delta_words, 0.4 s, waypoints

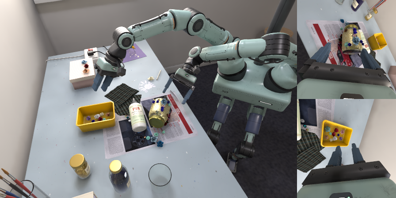R -223 480 576, -53 81 -26, -60 -57 -56, 34. L 95 587 621, -52 56 -64, -85 -41 34, 94. Camera 679, -3 69 72, 100 5 0

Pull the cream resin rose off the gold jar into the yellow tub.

done
